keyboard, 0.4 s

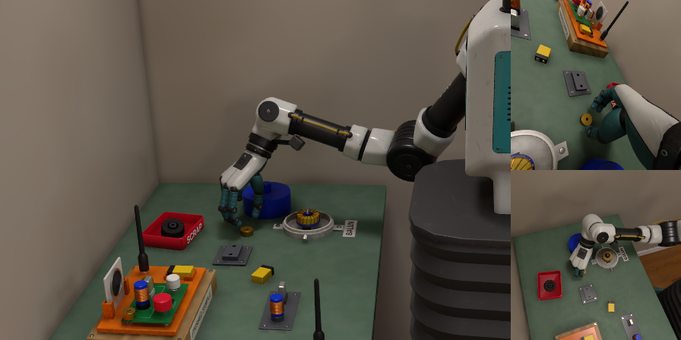R -72 783 1666, 0 100 0, -81 0 -58, 35, tips 15 22 124, 23 72 125, 7 72 126, -10 40 67, -22 39 60. Base. Camera 827, -2 38 93, 100 6 0

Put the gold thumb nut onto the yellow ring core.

> f18 s1
